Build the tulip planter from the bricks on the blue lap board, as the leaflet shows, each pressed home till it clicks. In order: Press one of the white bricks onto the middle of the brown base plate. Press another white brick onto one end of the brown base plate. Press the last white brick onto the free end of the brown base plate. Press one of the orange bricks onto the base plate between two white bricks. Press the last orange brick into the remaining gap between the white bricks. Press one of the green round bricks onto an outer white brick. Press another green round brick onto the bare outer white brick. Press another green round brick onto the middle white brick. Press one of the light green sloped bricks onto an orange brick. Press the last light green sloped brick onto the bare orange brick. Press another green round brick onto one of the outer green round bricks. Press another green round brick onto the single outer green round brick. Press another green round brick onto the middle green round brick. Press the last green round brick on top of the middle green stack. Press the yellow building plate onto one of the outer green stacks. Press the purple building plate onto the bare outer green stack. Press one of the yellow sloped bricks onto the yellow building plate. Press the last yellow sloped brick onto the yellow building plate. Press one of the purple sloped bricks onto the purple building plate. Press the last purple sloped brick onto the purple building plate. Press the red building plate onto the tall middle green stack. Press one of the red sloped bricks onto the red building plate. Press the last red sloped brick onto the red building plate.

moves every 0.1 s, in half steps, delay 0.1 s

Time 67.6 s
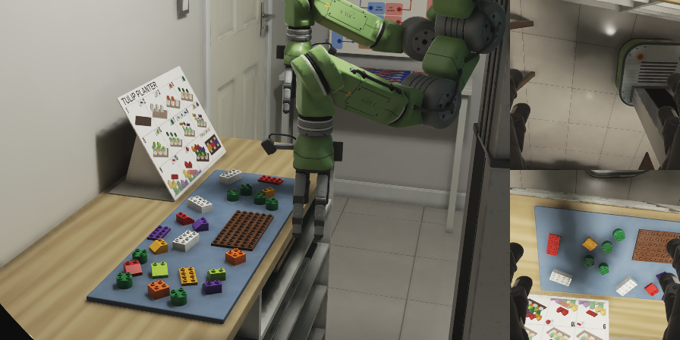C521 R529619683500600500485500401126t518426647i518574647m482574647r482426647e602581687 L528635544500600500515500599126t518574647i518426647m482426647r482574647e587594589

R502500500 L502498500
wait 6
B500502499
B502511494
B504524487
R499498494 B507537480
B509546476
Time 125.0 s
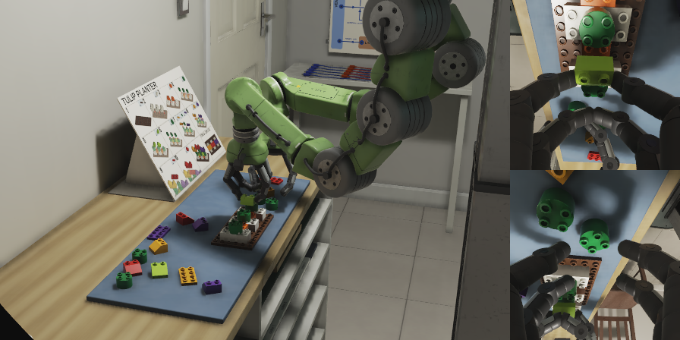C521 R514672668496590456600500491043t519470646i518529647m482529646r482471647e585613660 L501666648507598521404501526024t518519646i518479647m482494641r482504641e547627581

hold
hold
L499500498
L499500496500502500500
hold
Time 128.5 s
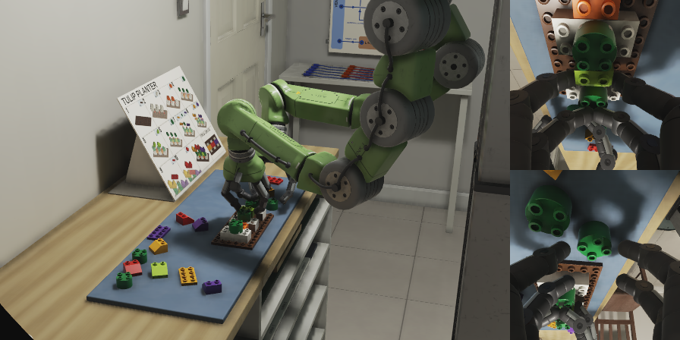C521 R514677665496590457600500491042t519471646i518529647m482529646r482471647e585615659 L500673647511593536404501527028t518521646i518476647m482492642r482506642e550630575

R504506499t500511500i500488500m500489500r500512500 L502494499t500502500i500499500m500499500r500502500
R504502499t500511500i500488500m500489500r500512500 L501476498t500506500i500496500m500492501r500509502
R501502498t500508500m500488500r500512500 L499460496498494501500t500510500i500492499m500484503r500518503
R501500498t500505498i500491497m500494498r500506498 L490458480488470503500t500507500i500494499m500483503r500519503
R501498498t500517493i500474489m500481491r500519490 L479468462480442503500t500502500i500498499m500487503r500515503
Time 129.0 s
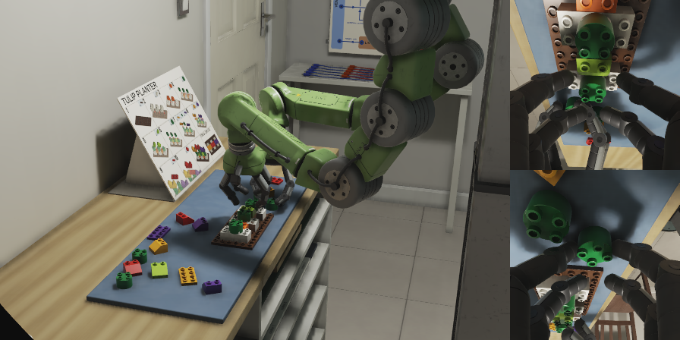C521 R514678666496590457600500491027t519479647i518522648m482514646r482487646e586615659 L499666646507594534402501518044t518530646i518470647m482479645r482520644e550629575

R501492498t500527486i500460477m500470481r500530480 L472480450475424500500i500501500m500492502
R501482498t500530484i500458474m500470480r500530479 L469488448477420498500r500504501
R502466499t500532484i500456474m500474483r500526483 L467496447481418497500
R502454499m500474484r500525484 L467498447486418495500r500502500
R500464500r500525485 L466498445493416496500m500499500
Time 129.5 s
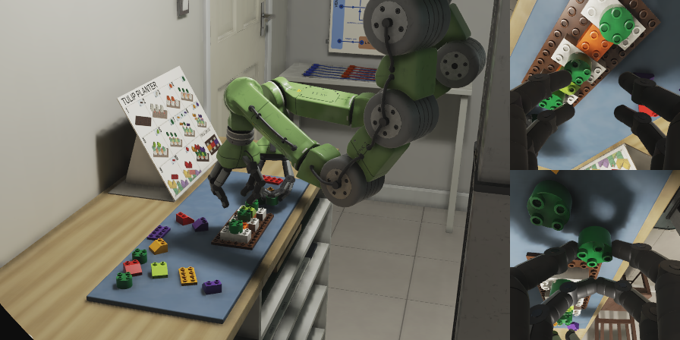C521 R514672666496590457600500490025t519480646i518521647m482505641r482496640e586613659 L490664632492598515413501450042t518529646i518471647m482472646r482528646e550629575

L466500445498416499500
L466502445498416501500
L466502445500418500500
L466502445500418500500
L467504447500418500500
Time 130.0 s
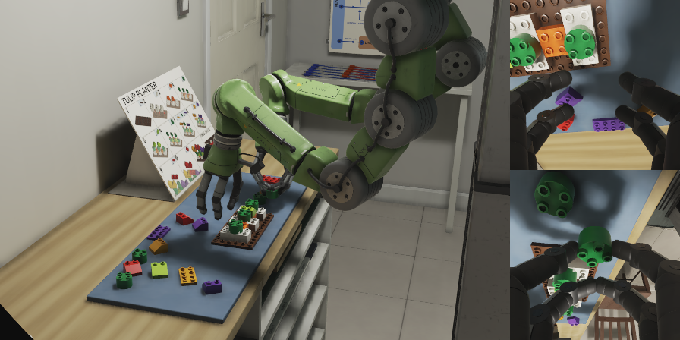C521 R514670665496590457600500491025t519480646i518521647m482505641r482495641e586612659 L481664618485599506471501404042t518529646i518471647m482471646r482529646e549630572

L467504447498416501500
L466504445498416501500
L464504445500416500500
L465504447500416500500
L466508445500418500500
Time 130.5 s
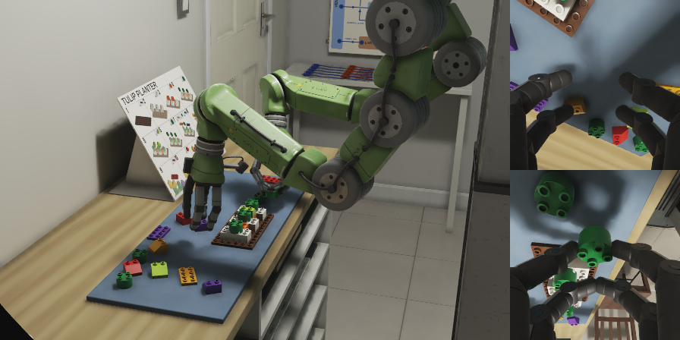C521 R514670665496590457600500491025t519480646i518521647m482505641r482495641e586612659 L472666603486599493545501411042t518529646i518471647m482471646r482529646e544629572

L464506445498418501500
L464508445497416503500
L465508447493418504500
L467510447489418505500
L466510449483420507500
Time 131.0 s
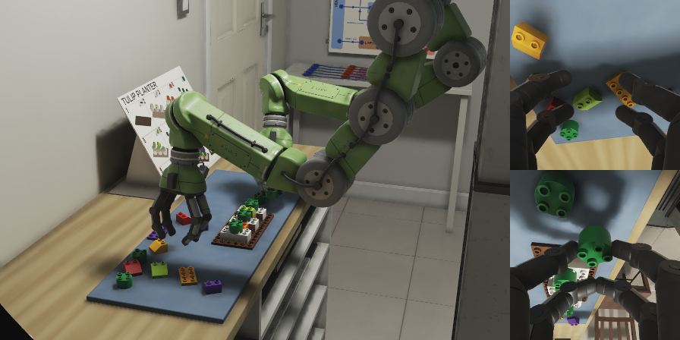C521 R514670665496590457600500491025t519480646i518521647m482505641r482495641e586612659 L463668590493598483591500458042t518529646i518471647m482471646r482529646e538628572

L469512453479424506500
L470514456476430502500
L478514466482448501500
L486514479487466499500
L495508489494484500500
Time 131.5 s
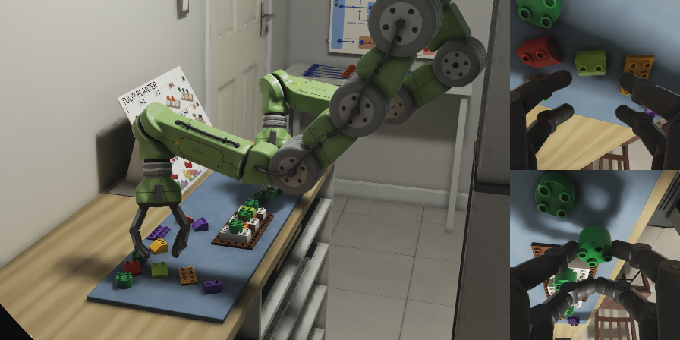C521 R514671665496590457600500491025t519480646i518521647m482505641r482495641e586612659 L456672579506593465599500517042t518529646i518471647m482471646r482529646e525622575

hold
hold
hold
hold
hold
hold
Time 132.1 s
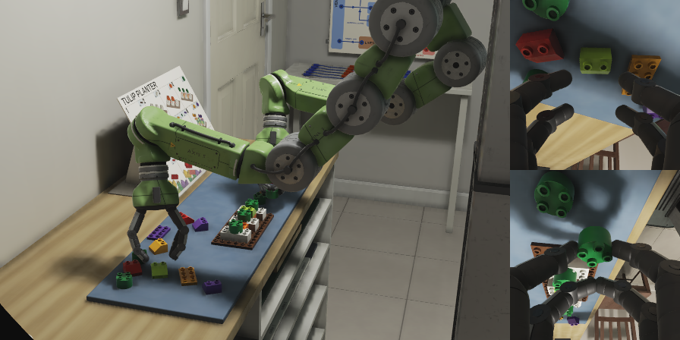C521 R514670665496590457600500491025t519480646i518521647m482505641r482495641e586612659 L455672578508593464598500521042t518529646i518471647m482471646r482529646e523621575

hold
hold
L504514493
L505528486
L505530488
L503520495t500498500i500503500m500503500r500498500
